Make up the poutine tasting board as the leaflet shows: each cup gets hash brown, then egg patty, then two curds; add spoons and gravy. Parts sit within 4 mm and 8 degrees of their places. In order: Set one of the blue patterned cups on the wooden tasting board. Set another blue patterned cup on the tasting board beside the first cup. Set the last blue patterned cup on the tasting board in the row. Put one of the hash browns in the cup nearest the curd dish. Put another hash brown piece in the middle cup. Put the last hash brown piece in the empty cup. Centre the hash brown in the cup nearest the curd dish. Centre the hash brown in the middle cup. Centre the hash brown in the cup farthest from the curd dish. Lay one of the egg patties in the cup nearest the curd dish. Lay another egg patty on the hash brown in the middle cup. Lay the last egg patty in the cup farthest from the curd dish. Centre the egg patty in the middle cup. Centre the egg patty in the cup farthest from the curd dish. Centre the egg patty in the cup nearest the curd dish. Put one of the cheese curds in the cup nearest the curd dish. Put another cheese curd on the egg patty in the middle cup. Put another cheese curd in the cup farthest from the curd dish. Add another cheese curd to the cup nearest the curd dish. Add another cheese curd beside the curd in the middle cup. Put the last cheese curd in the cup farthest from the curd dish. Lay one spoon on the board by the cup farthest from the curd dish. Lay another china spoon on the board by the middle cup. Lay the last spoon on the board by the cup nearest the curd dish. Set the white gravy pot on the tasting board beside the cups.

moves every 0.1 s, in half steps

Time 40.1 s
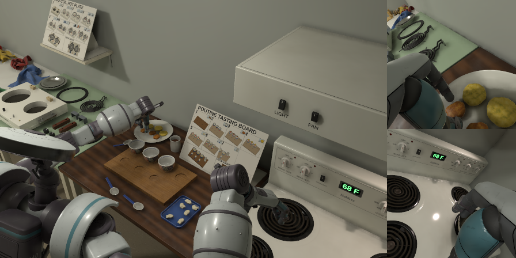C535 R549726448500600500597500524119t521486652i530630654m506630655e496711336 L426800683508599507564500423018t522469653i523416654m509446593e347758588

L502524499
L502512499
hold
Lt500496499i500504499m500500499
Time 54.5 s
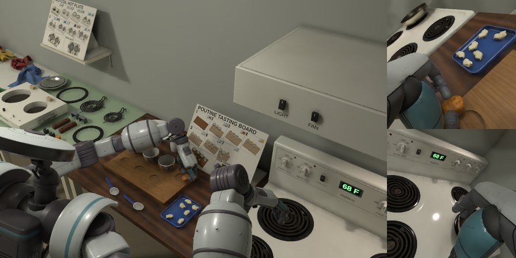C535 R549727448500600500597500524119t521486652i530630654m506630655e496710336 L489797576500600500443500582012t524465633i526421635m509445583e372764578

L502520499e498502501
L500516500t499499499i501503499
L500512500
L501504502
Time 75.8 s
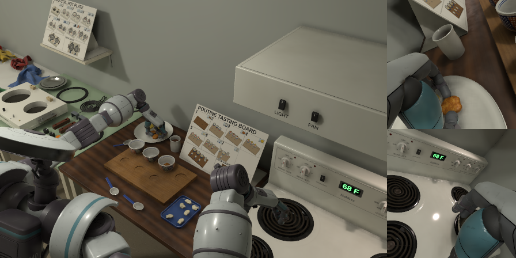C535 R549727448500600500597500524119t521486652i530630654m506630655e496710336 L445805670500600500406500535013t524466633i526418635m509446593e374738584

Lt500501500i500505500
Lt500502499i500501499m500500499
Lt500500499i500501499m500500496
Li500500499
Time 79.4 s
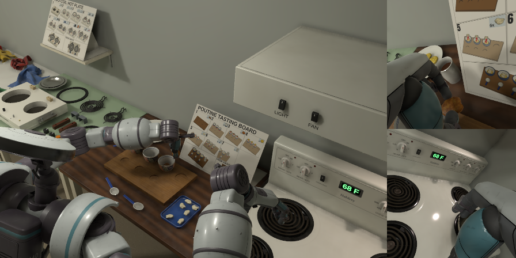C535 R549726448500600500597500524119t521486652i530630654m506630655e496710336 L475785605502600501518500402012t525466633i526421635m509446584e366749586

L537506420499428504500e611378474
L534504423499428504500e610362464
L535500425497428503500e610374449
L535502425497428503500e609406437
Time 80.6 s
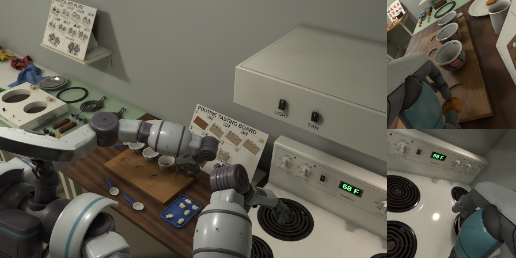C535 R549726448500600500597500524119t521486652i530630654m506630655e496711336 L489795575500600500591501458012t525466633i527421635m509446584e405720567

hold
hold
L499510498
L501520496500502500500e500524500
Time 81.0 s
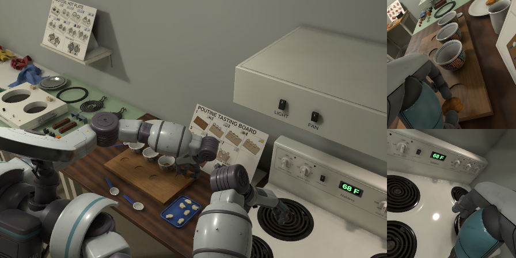C535 R549726448500600500597500524119t521486652i530630654m506630655e496711336 L489795575500600500591500458012t525466633i527421635m509446584e405720567

L503524495e500532500
L503522497
L502518499499500498500
L501514498
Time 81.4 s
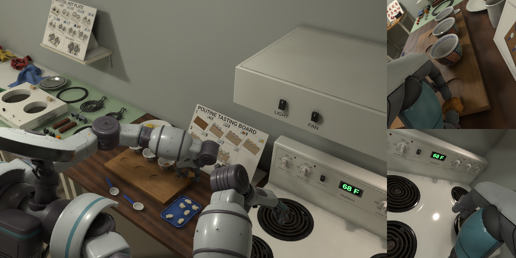C535 R549727448500600500597500524119t521486652i530630654m506630655e496711336 L489800574500600500590500457012t525466633i527421635m509446584e405725566

hold
L500502500
hold
hold
Li500502499
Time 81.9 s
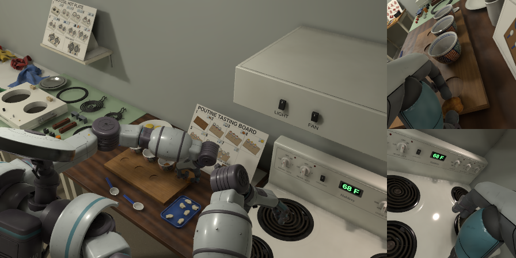C535 R549727448500600500597500524119t521486652i530630654m506630655e496711336 L489801574500600500590500457012t525466633i527421635m509446584e405726566

Lt500499500i500501500
Lt500501500i500499500
hold
Lt500502500i500499500
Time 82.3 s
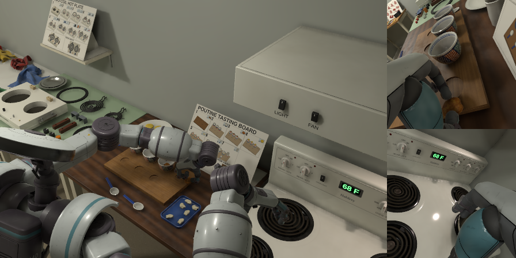C535 R549727448500600500597500524119t521486652i530630654m506630655e496711336 L489801574500600500590500457013t525466633i526420635m509446584e405726566

Lt500503500i499495500m500500503
Lt500506500i499493500m500500506
Lt500504500m500500507
Lt499502500m500500506
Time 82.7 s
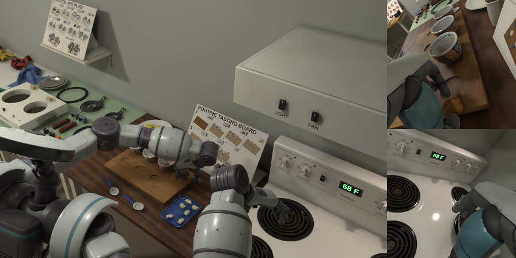C535 R549727448500600500597500524119t521486652i530630654m506630655e496711336 L489801574500600500590500457021t525472633i525414635m509446590e405726566

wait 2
Lt500499500
hold
L500498500m500500501
L500492500
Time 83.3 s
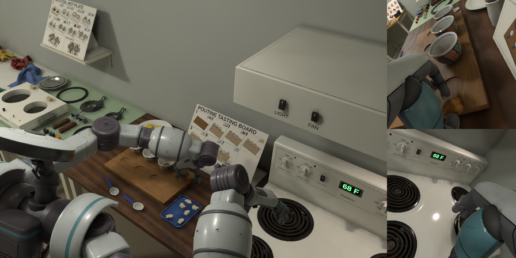C535 R549727448500600500597500524119t521486652i530630654m506630655e496711336 L489800574500600500590500457021t524471633i525413635m509446593e405726566

L500478500
L500460500e500468500
L500438500e499438498
L500418500e501422496
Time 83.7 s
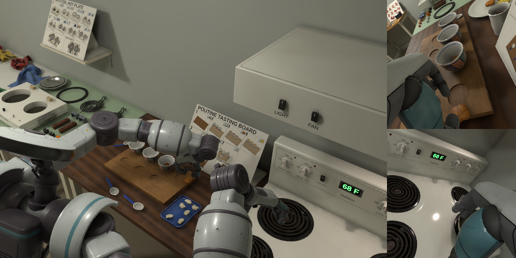C535 R549726448500600500597500524119t521486652i530630654m506630655e496710336 L490790574501600500590500457020t524471633i525413635m509446593e405719567

L500414500e498422494
L500418500e500428492
L500438500e500446492
L501458502e500466494
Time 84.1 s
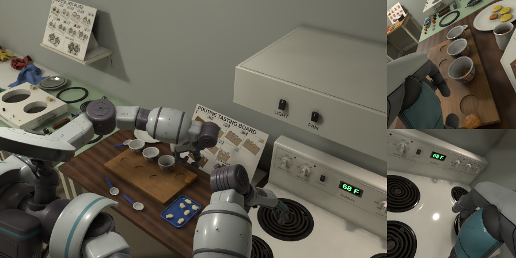C535 R549726448500600500597500524119t521486652i530630654m506630655e496710336 L489775574501600500590500457020t524471633i525413635m509446593e404704565

L501482502e501482496
Le501494498
hold
hold
Li500499500
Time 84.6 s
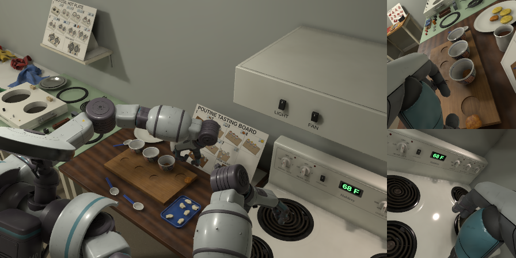C535 R549727448500600500597500524119t521486652i530630654m506630655e496710336 L489773574500600500590500457020t524471633i525413635m509446593e404702565

Lt500503504i498495506
Lt500514515i496482516
Lt499529520i496468518
Lt498533515i498468511
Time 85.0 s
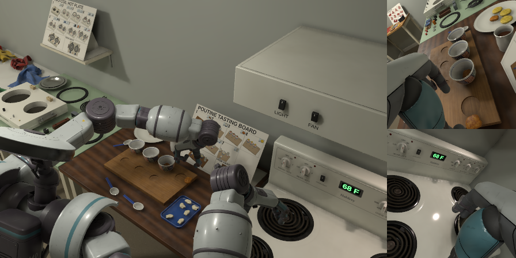C535 R549727448500600500597500524119t521486652i530630654m506630655e496710336 L489773574500600500590500457054t524491652i521387654m509446593e404702565

Lt499528504i500476501
Lt499515499
Lt499508498
hold
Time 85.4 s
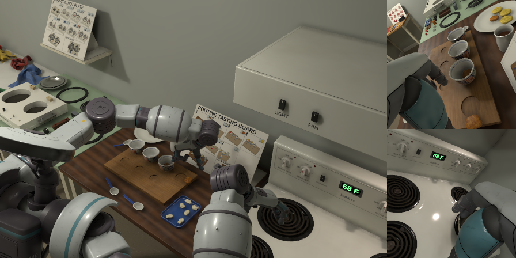C535 R549727448500600500597500524119t521486652i530630654m506630655e496710336 L489773574500600500590500457084t522512652i521371653m509446593e404702565

hold
L500502500500512500500t499496501i500505502
L500504500500528500500t500492501i500511502e486508515
L498506501502546499500t500489501i500514502e472514527
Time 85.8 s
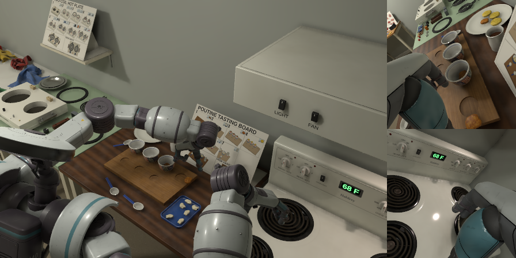C535 R549727448500600500597500524119t521486652i530630654m506630655e496710336 L490774574500600500584500445075t521507653i521378655m509446593e403702566

L498508501501560498500t500489500i500514500e461520536
L500510500501572498500t500489500i500511500e449510540
L500510500501578498500t500489500i500510500e440516545
L498510501501580496500t500489500i500510500e436502544
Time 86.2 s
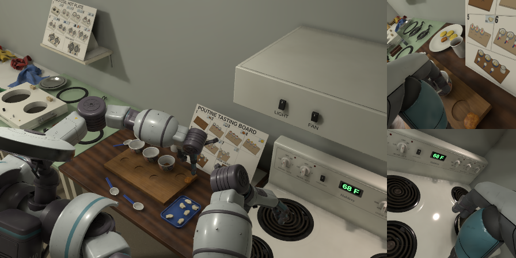C535 R549727448500600500597500524119t521486652i530630654m506630655e496710336 L489776575501600500544500410054t522494653i521393655m509446593e393705574

L498510501501580496500t500489500i500511500e430480539
L498510501501580496500t500489500i500511500e424490541
L498512501498580494500t500490500i501511500e417512545
L499512502498580494500t500490500i501511500e413518544
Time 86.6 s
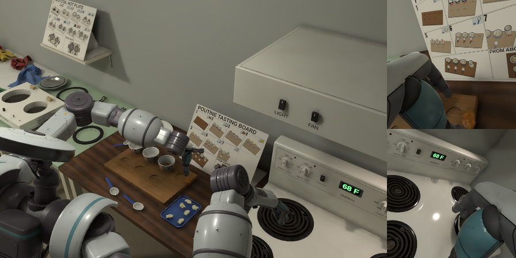C535 R549727448500600500597500524119t521486652i530630654m506630655e496711336 L489778575503600499486500401034t521481653i522407655m509446593e378705582

L499508504498580494500t500491500i501510500e413510538
L499512502496582495500t500491500i500505500e418512532
L499512502496582495500t500501500i500501500e417518530
L499512502496580495500t500498499i500505499m500500498e424526526
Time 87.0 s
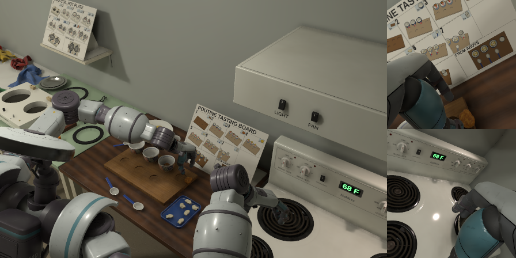C535 R549727448500600500597500524119t521486652i530630654m506630655e496710336 L489781575503600497432500427024t521475653i522413655m509446593e362706589

L501512504494578495500t500501500i500501500m499500500e433528521
L502508506494574495500t500495500i500501500e448524515
L501510504494568495500m500500501
L501508504495564497500t500495500
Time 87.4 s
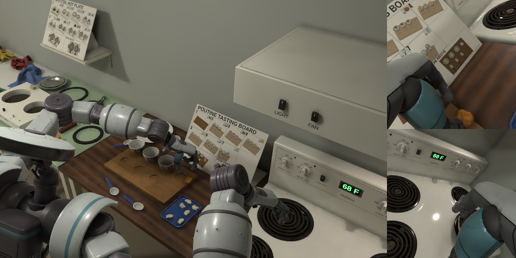C535 R549726448500600500597500524119t521486652i530630654m506630655e496710336 L489783575502600494404500472020t522471653i523415655m508446593e352712592

L501510504495562497500t500498500i500504500m500500499
L503510503495562497500i500501500m500499500
L503510503494562500500t500498500i500501500e514576498
L502510501494562502500t500499500i500498500m500500501e529600492
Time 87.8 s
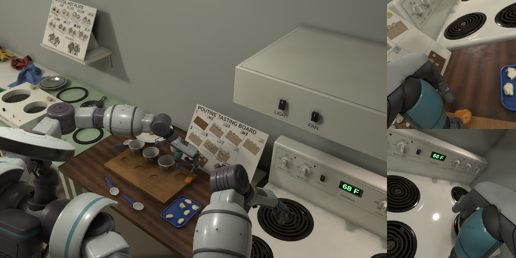C535 R549726448500600500597500524119t521486652i530630654m506630655e496710336 L489784575498600491402500518018t522469653i523416655m509445593e352723592

L502510501496564501500i500499500e537594485
L502512499496566501500e555562480
L504506499496558501500e561530480
L503506497497544503500
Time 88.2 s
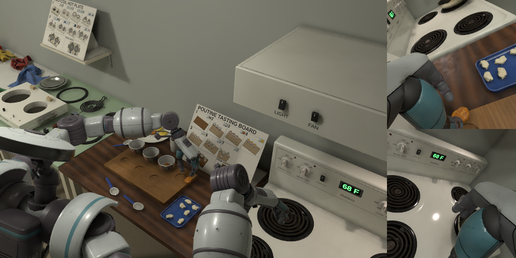C535 R549727448500600500597500524119t521486652i530630654m506630655e496710336 L490786576495599491419501558018t522469653i523415655m509446593e361737589

L501504498499526502500
L500502500499510502500
L500500500
hold
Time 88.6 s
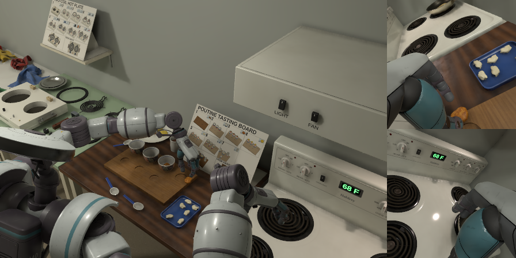C535 R549726448500600500597500524119t521486652i530630654m506630655e496710336 L490787575493599491424500565018t522469653i523415655m509446593e366738588

L500500500500500500500
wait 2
L502516499500492500500
L504534501500484500500
L502542501500484500500
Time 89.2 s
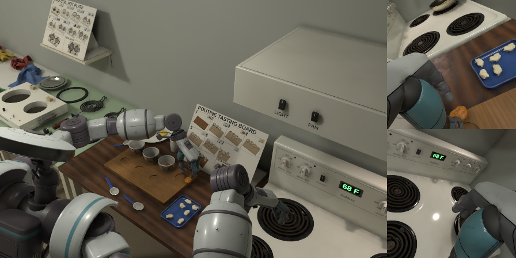C535 R549727448500600500597500524119t521486652i530630654m506630655e496710336 L490790575493599491420500560018t522469653i523415655m509446593e365740588

L502540501500486500500e488512501
L502534499
L501524498500496500500
L501514498
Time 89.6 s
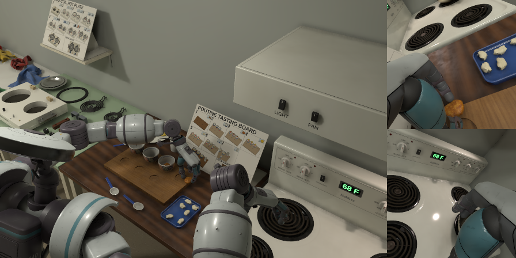C535 R549727448500600500597500524119t521486652i530630654m506630655e496710336 L490797575493599490416500555018t522469653i523415655m509446593e363743588

L500504500
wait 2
Lt500499500i500501500
Lt499495500i500504500
hold
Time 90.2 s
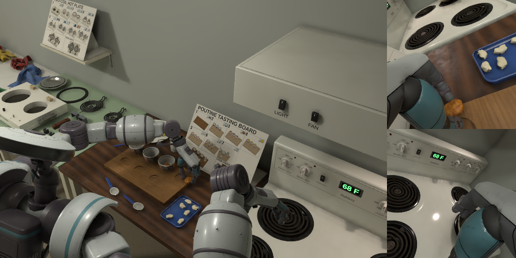C535 R549727448500600500597500524119t521486652i530630654m506630655e496710336 L490798575494599490416500554016t522468653i523416655m509446593e363743588

Lt500495500i501505500
Lt500499499i500502499m500500499
Lt501498499i501503499m500500497
Lt501496499i501505499m500501496
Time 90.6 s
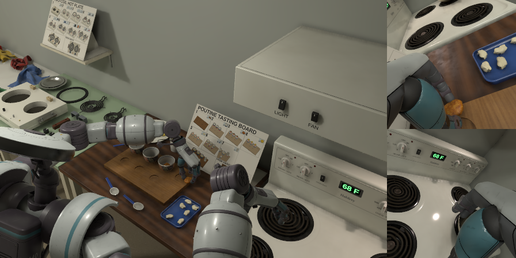C535 R549727448500600500597500524119t521486652i530630654m506630655e496710336 L490798575494599490416500554014t521466653i523418655m509446592e363743588

Lm500500496
Li500504500m500500496
hold
hold
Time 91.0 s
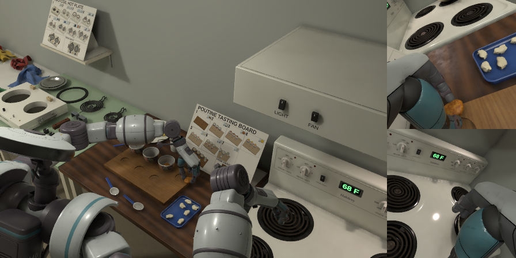C535 R549727448500600500597500524119t521486652i530630654m506630655e496710336 L490798575494599490416500554013t521466653i523419655m509446587e363743588

hold
L500498500
Lm500500499
L500498500
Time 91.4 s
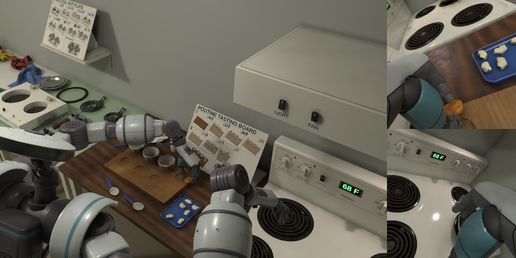C535 R549727448500600500597500524119t521486652i530630654m506630655e496710336 L490797575494599490416500554013t521466653i523419655m509446586e363743588

L500498500
L500496500
L500496500
L500496500
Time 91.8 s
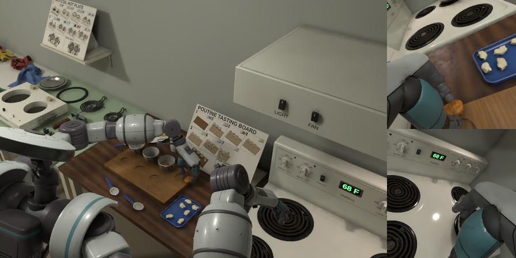C535 R549727448500600500597500524119t521486652i530630654m506630655e496710336 L490797575494599490416500554013t521466653i523419655m509446586e363743588

L500492500
L500488500
L500482500
L501476502
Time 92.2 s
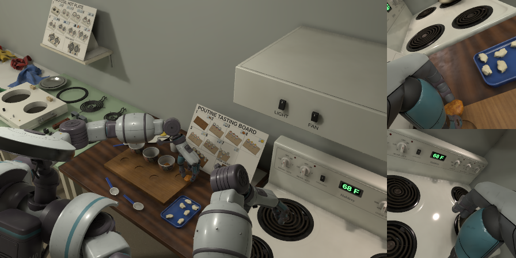C535 R549727448500600500597500524119t521486652i530630654m506630655e496710336 L490795575493599490416500555013t521466653i523419655m509446586e363742588

L499464502500498500500
L493454506500492500500e482470509
L475452522500478500500e458462519
L455456538500464500500e426464524
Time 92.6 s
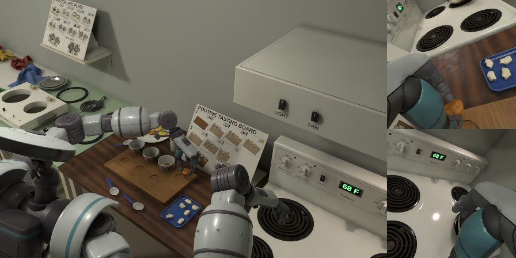C535 R549727448500600500597500524119t521486652i530630654m506630655e496710336 L487785578494599490411499545013t521466653i523419655m509446586e359736590

L437470554500448500500e399468525
L426484561499438498500e384466523
L421494565499434498500e382464518
L423494564500434500500e395462510
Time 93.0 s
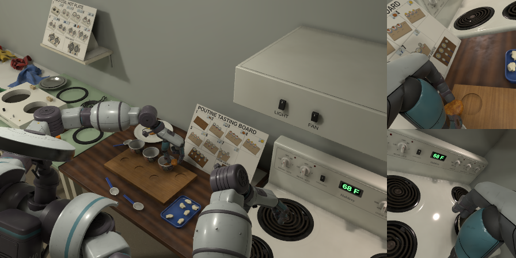C535 R549727448500600500597500524119t521486652i530630654m506630655e496711336 L474782590499599489400500507013t521466653i523419655m509446586e336728595

L425492564500434500500e403462503
L425492564500434500500e410466499
L423494564500434500500e420472496
L423494564500436500500e429478493
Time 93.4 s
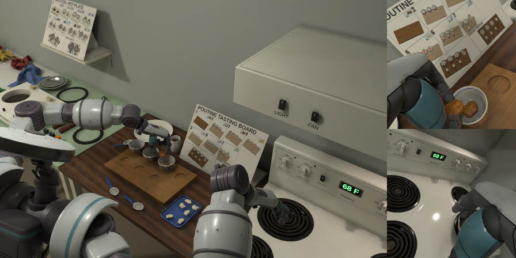C535 R549727448500600500597500524119t521486652i530630654m506630655e496711336 L455780605506599490412500453013t521466653i523419655m509446586e316722595

L429494558500440500500e446484493
L440496551501446502500e457490494
L457498538501460502500e472494496
L474498524501474502500
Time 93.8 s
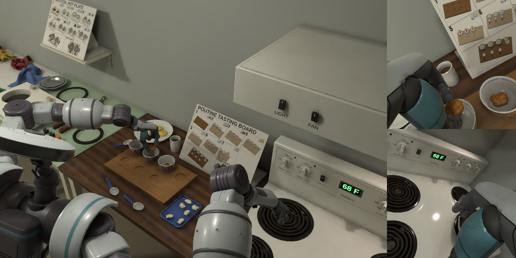C535 R549726448500600500597500524119t521486652i530630654m506630655e496711336 L444779615510599492433500426013t521466653i523419655m509446586e306719593

L487498512
hold
L500500500501500502500
hold
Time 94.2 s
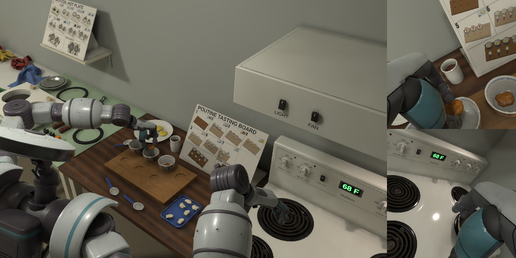C535 R549727448500600500597500524119t521486652i530630654m506630655e496710336 L443779616509599492436500424013t521466653i523419655m509446586e305719593

L502502499501500502500
L501514498502498506500
L501528498501496510500
L501532498499496511500
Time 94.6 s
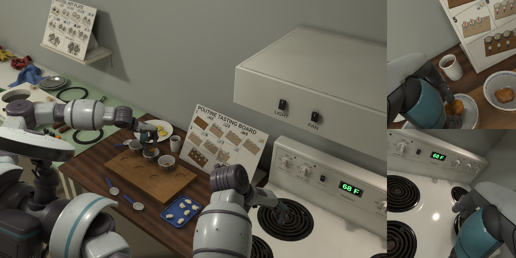C535 R549726448500600500597500524119t521486652i530630654m506630655e496710336 L443783615504600493437497422013t521466653i523419655m509446586e308719593

L502530499501498510500
L500524500
L498518501
L498510501
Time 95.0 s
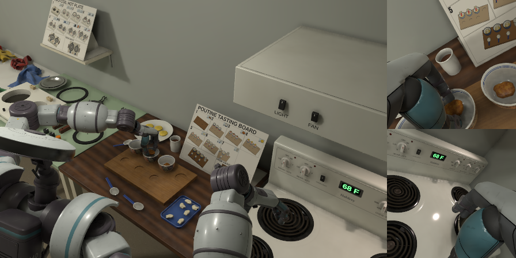C535 R549727448500600500597500524119t521486652i530630654m506630655e496710336 L443787615501600493438495422013t521466653i523419655m509446586e310721594

hold
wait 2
Lt501498500i500502500
Lt499500500i500501500
Lt500501500i500499500
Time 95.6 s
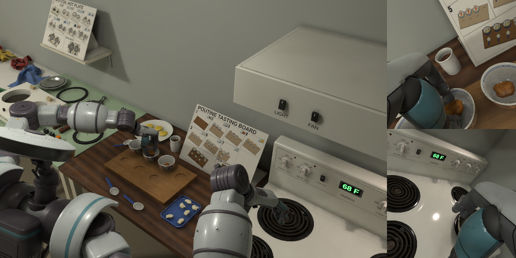C535 R549727448500600500597500524119t521486652i530630654m506630655e496710336 L443788615501600493438495422014t522466653i523418656m509446586e310721594

hold
Lt500501500i500499500
Lt501501500i500498500
Lt500504500i499496500
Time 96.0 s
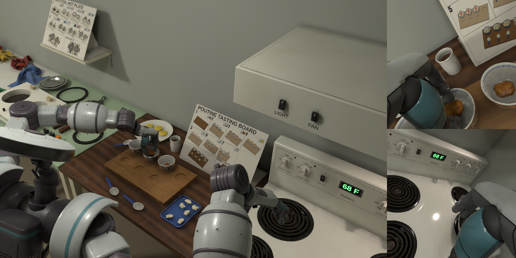C535 R549727448500600500597500524119t521486652i530630654m506630655e496710336 L443788615501600493438495422016t521468653i523417656m509446586e310721594

Lt500503500m500500502
Lt500501500m500500503
Lt500501500i500497500
hold
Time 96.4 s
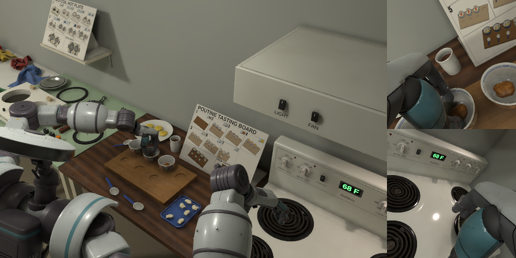C535 R549727448500600500597500524119t521486652i530630654m506630655e496710336 L443787615501600493438495422017t522468653i523415655m509446589e310721594

Lt500502500i500497499
hold
Lt500503500i499497500
L500498500i499496500
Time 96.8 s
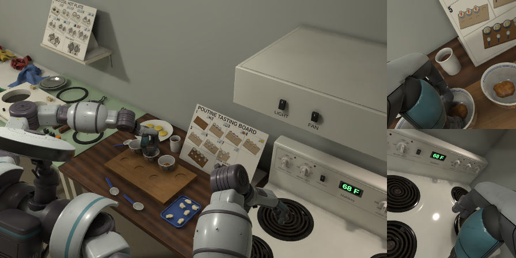C535 R549727448500600500597500524119t521486652i530630654m506630655e496710336 L443787615501600493438495422017t522468653i523414654m509446589e310721594

L500496500t500499500i500499500m500500503
L500488500t500498500i500501500m500500501e500486500
L500476500m500500498
L502460499502500501500i500502500
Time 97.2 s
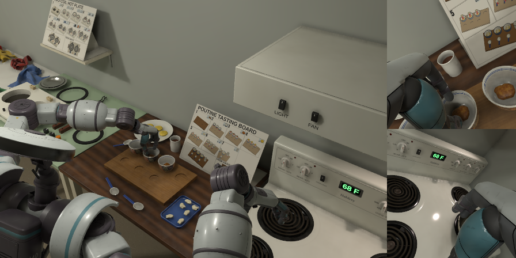C535 R549727448500600500597500524119t521486652i530630654m506630655e496711336 L443784615501600493438495422016t522467653i523415654m509446589e310719594

L501448498507500502500t500503500i500500501m500500503
L501446498509500502500m500500503
L499460498509500502500i500499500e499472498
L499476498506500500500m500500502
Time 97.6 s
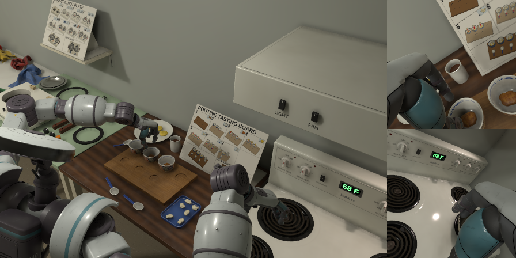C535 R549726448500600500597500524119t521486652i530630654m506630655e496710336 L443774615500600500438500422019t522470653i523414655m509446591e310714593

hold
hold
hold
hold
Lt500501501i500498501
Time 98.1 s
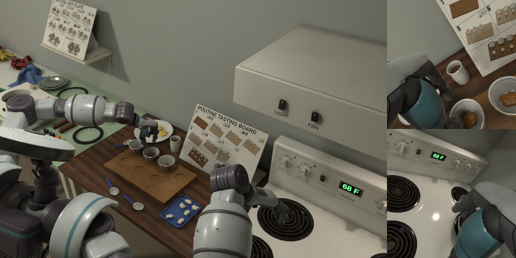C535 R549727448500600500597500524119t521486652i530630654m506630655e496710336 L443773615500600500438500422019t522470653i523414654m509446593e310713593

Lt500510502i499491501
Lt500522503i499475502
Lt500534500i499470500
Lt501530499i500471498
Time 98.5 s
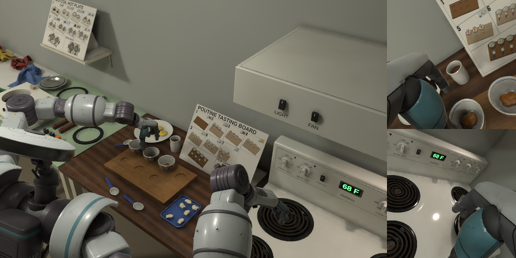C535 R549727448500600500597500524119t521486652i530630654m506630655e496710336 L443773615500600500438500422059t521496655i522387656m509446593e310713593

hold
Lt500511498i500492498
Lt499507498i500494498
hold
